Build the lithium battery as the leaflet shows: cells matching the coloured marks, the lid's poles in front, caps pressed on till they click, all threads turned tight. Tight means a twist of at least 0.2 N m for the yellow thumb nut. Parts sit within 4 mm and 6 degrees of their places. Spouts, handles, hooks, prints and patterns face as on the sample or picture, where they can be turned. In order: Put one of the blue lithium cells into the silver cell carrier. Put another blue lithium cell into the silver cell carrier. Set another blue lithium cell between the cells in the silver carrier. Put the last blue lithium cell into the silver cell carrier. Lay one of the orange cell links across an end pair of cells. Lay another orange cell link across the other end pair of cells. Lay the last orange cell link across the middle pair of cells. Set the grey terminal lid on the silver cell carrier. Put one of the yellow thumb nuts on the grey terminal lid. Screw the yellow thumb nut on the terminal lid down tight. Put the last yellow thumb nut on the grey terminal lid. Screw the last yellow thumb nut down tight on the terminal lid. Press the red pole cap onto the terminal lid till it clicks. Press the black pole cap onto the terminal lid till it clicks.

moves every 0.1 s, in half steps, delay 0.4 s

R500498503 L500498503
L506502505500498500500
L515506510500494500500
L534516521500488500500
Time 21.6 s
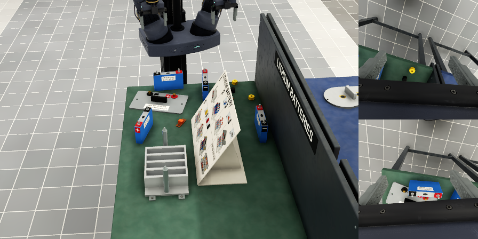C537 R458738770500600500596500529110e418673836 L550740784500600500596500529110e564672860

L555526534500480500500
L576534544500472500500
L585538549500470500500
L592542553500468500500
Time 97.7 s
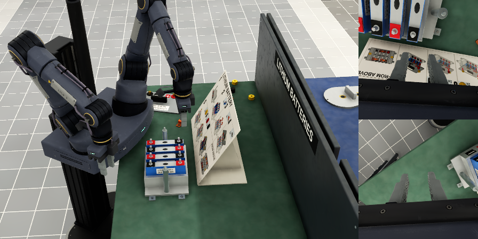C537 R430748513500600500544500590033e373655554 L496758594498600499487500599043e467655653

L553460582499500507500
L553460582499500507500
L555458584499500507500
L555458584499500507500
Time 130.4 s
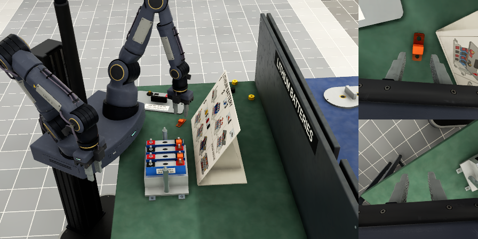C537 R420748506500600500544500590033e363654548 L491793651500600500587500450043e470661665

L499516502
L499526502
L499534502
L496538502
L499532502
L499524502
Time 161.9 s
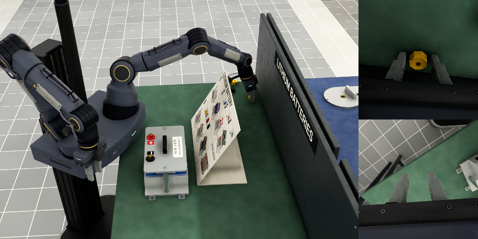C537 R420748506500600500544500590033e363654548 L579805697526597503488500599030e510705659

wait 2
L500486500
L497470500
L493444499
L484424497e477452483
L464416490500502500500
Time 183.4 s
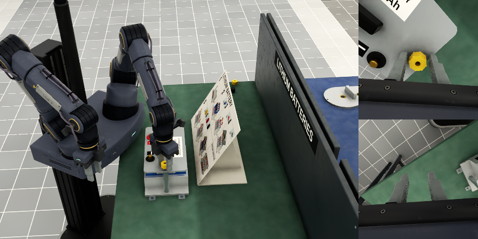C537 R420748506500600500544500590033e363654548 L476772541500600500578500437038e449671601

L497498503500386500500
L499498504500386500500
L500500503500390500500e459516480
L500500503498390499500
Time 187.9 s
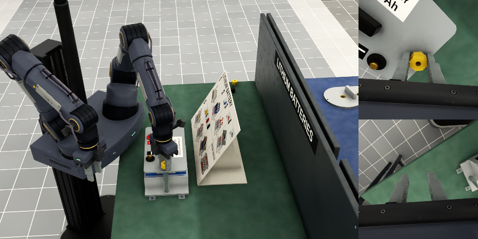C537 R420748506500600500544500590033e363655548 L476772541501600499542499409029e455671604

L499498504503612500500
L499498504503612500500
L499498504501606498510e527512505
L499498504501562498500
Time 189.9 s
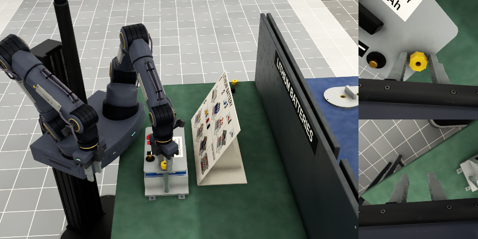C537 R420748506500600500544500590033e363655548 L476772541500600500579500438039e448671601

L497500503500388500500
L499500504501390498500e457514482
L499500504501388498500
L499498502498390499500
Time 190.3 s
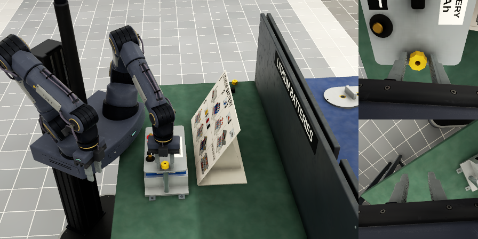C537 R420748506500600500544500590033e363654548 L476772541500600500599500516039e440673597

L500498503500388500500
L500498503500388500500e463522479
L499498502500388500500
L499500502500388500500
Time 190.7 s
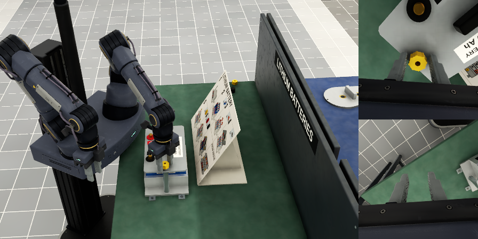C537 R420748506500600500544500590033e363655548 L476772541500600500555500584039e432676594

L500500503500390500500e467526483
L500498503498390499500
L497498503500390500500
L499500504500388500500
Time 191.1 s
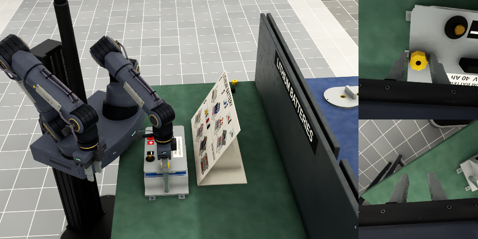C537 R420748506500600500544500590033e363654548 L476772541500600500475500597039e425680590

L500500503500396500462e475530484
L500498503500436500500
hold
hold
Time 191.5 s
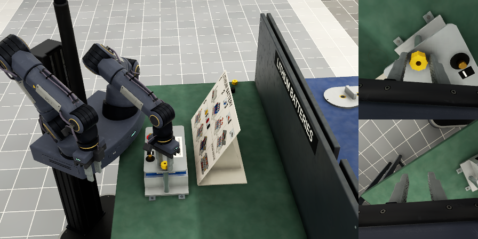C537 R420748506500600500544500590033e363654548 L476772541499600500412499547039e419686586

hold
hold
hold
hold
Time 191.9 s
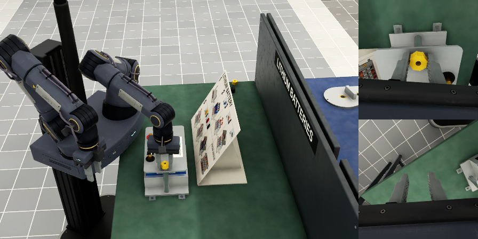C537 R420748506500600500544500590033e363654548 L476772541499600500401499510029e417688585

L500500503500548500500
L500500503500594500500
L500500503498612499500
L500500503498608499500e522478514
L500500503500610500500
L500500503500612500500
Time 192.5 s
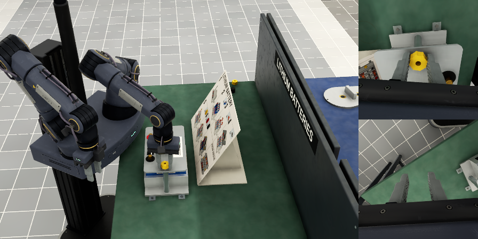C537 R420748506500600500544500590033e363654548 L476772541499600500406499534029e419685587

L500500503500612500500
L500500503499610502500e529480515
L500500503499610502500
L500500503499614502500
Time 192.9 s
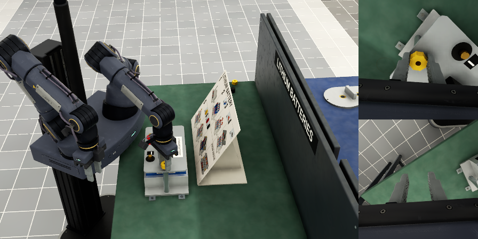C537 R420748506500600500544500590033e363655548 L476772541500600501461499592029e425680590

L500500503499612502500
L500500503499610502500
L500500503499612502500e537488516
L500500503500612503500
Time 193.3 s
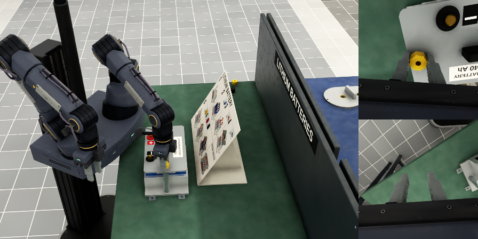C537 R420748506500600500544500590033e363654548 L476772541500600501541499591029e432676594

L500500503500612503500
L500500503500612503500
L500500503502610501500e538496514
L500500503502610501500
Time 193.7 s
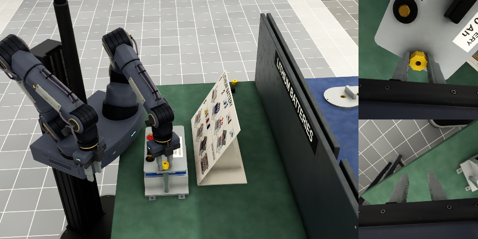C537 R420748506500600500544500590033e363654548 L476772541501600500595499531029e440673597

L500500503502610501500
L500500503502610501500
L500500503502610501500e535504512
L500500503502614501500
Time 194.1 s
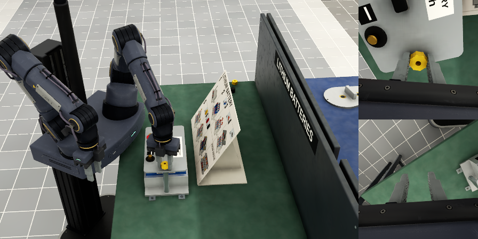C537 R420748506500600500544500590033e363654547 L476772541501600500587499451029e449671601

L500500503502612501500
L500498503500500500500
hold
hold
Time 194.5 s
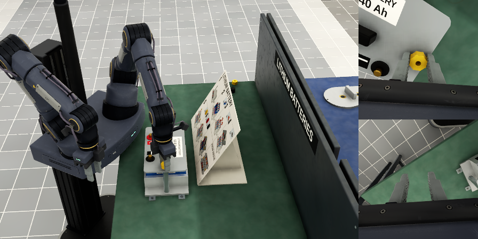C537 R420748506500600500544500590033e363654548 L476772541500600499523499403029e457671604

hold
hold
L500498503500498500500
L500498503500508500500
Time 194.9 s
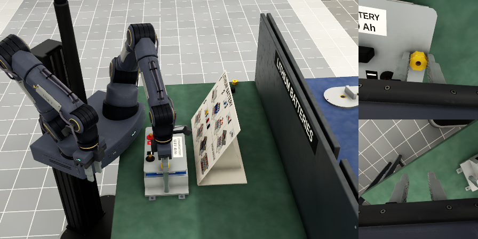C537 R420748506500600500544500590033e363654548 L476772541500600499511499401029e458672605

L500498503498518499500
L500498503498518499500
hold
hold
L500498503500506500511
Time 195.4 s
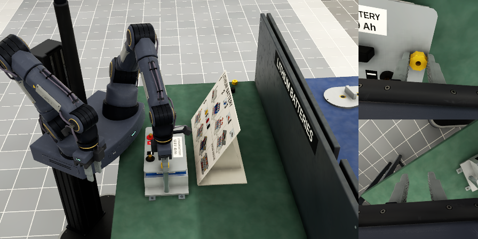C537 R420748506500600500544500590033e363654548 L476772541500600500507500400029e458672605

hold
hold
hold
hold
hold
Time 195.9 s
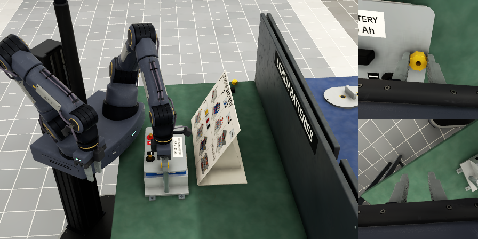C537 R420748506500600500544500590033e363654548 L476772541500600500504500400029e459672605

L497498503
L497486503
L499472504
L501450508498496499500
L504438520498488499510e485472529
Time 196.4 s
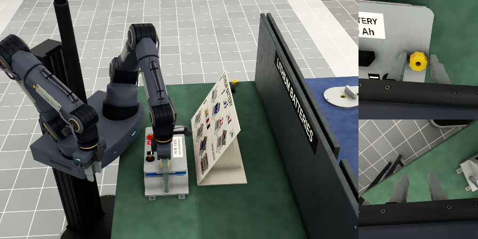C537 R420748506500600500544500590033e363654548 L476772541500600500502500400040e459672605

L512450544500472500500e485468539
L520472569500456500500e490468549
L527492592500442500500e490466557
L529502607500434500500
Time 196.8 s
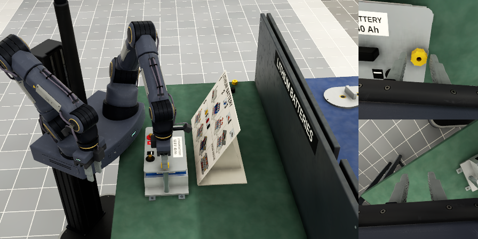C537 R420748506500600500544500590033e363654548 L476765542501600499504499400040e457668610

L531508611500430500500
L531508611500430500500
L531508608502430501500
L531508611502430501500
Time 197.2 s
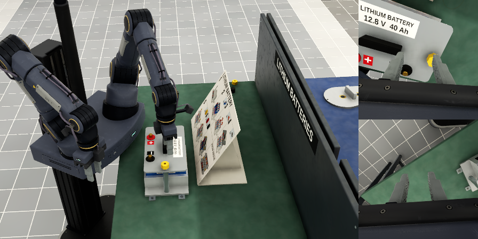C537 R420748506500600500544500590033e363654548 L481760557501600499538499408050e455660622

L531508611500430500500e488484551
L531508611500430500500
L530508610501430498500
L531510611503430500500
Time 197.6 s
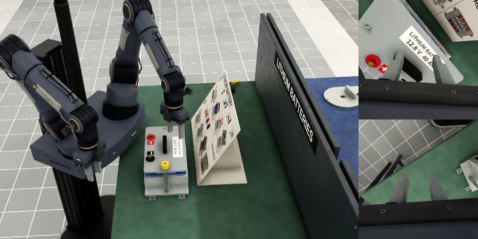C537 R420748506500600500544500590033e363654548 L488762580500600499579499439050e454656635

L531508608502432501500
L533508610500430500500
L531508608501432498500
L530508610503430500500e498500527
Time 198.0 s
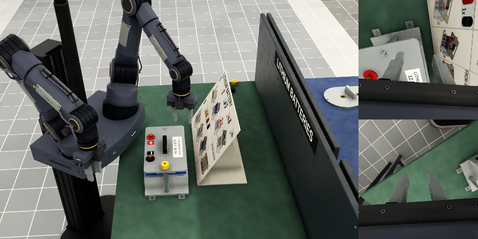C537 R420748506500600500544500590033e363654547 L495764604501600500599499487050e452653646

L531508608500430500500e502502520
L531508608500430500500
L531508608501432498500
L531508608503432500500
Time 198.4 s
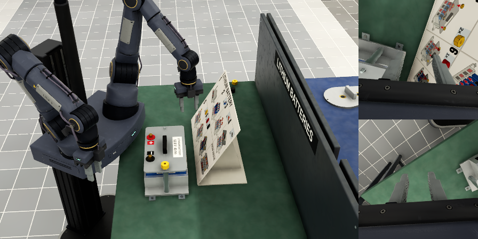C537 R420748506500600500544500590033e363654547 L502766627500600500593500538050e452653654

L532508607500430500500
L538508606500430500500
L542508605501430498500
L545508602503430500500
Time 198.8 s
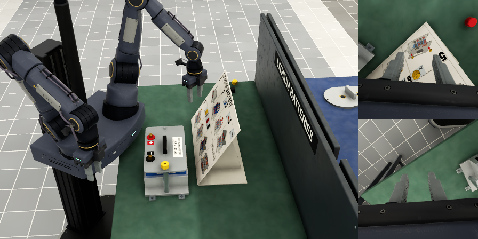C537 R420748506500600500544500590033e363655548 L508768650500600500561500579050e455654658

L549508600500430500500e571532482
L553508598500430500500
L557508596501430498500
L560508593501430498500
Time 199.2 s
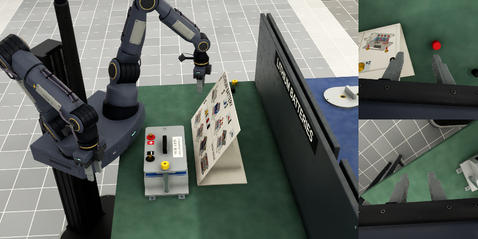C537 R420748506500600500544500590033e363655548 L517770673500600500512500599050e465657656

L565508593501428498500
L568508587500430500500
L569508583500432500500
L570508584501432498500
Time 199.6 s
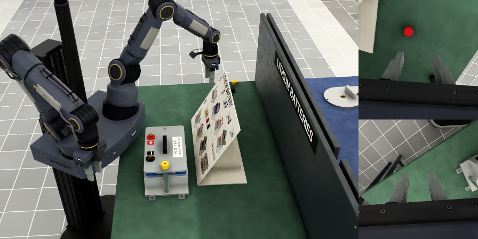C537 R420748506500600500544500590033e363655548 L529772694499600500461500592050e482668655

L575510585501430498500
L573516581500432497500
L564536570500440497500
L554554562501448498500
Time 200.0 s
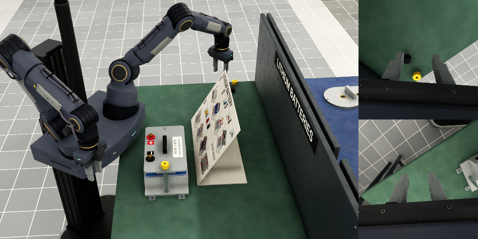C537 R420748506500600500544500590033e363655548 L544774712499600500420499560050e498684662

L534564540501466498500
L517562520501482498500e513562522
L508544507
L502528501
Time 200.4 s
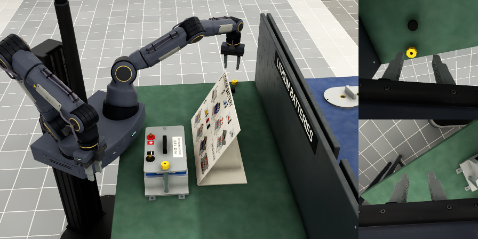C537 R420748506500600500544500590033e363655548 L559780729499600499401499516050e507706676

L498512499
hold
hold
hold
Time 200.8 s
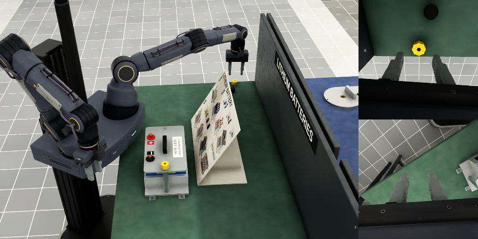C537 R420748506500600500544500590033e363654548 L563792733499600500400499504050e509716680

hold
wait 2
L497496497
hold
L496496499
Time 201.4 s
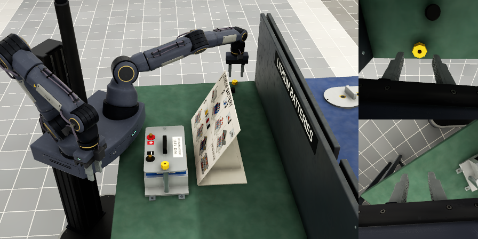C537 R420748506500600500544500590033e363654548 L563793733499600500400499504050e509716679

hold
hold
L498506499
L497516500
L494528500
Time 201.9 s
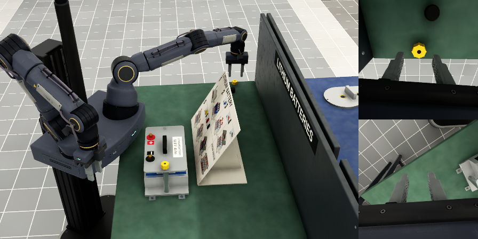C537 R420748506500600500544500590033e363654548 L562793733499600500400499504050e509715679

L494534500
L494536500
L497532500
L497524500
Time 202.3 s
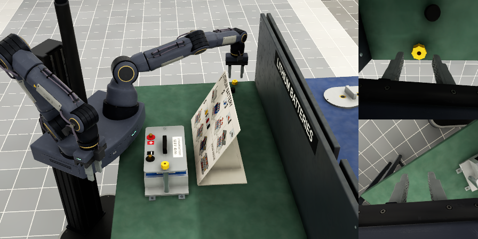C537 R420748506500600500544500590033e363654548 L562797733499600500400499504050e510717679

L498516499500500497500
L498506499
hold
L497498500
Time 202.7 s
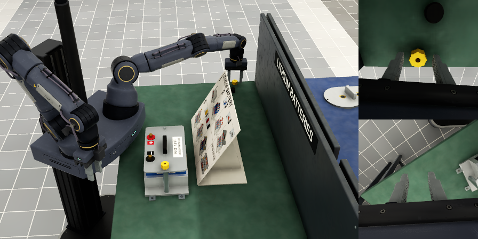C537 R420748506500600500544500590033e363654548 L562804733499600500400499504050e510721680

L497498500500500500460
L497498500500500500460
L497498500500500500460
L497498500500500500460
L498496499500500500471
hold
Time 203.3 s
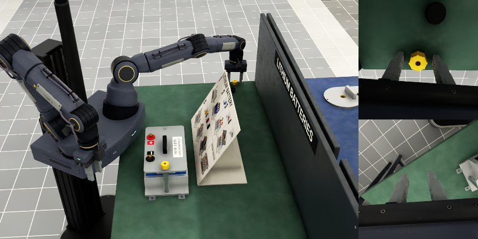C537 R420748506500600500544500590033e363654548 L562805733500600500400500504049e510721680

hold
L497498500
hold
hold
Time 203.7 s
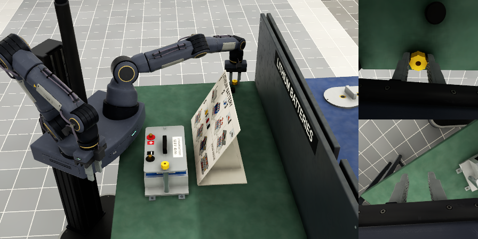C537 R420748506500600500544500590033e363654548 L562805733500600500400500504028e510721680

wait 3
L498486499
L497470497
L491450492500498500500
L482436484
L462440467500498500500e493430449
L441454449500498500500
L427464435502496501500
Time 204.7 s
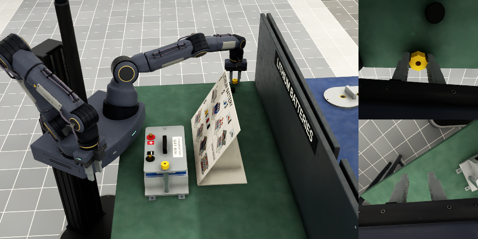C537 R420748507500600500544500590033e363654548 L562801733500600500400500504028e510717679

L421470429502494501500
L421476429
L416476428499496502500e458428438
L418476430499494502500
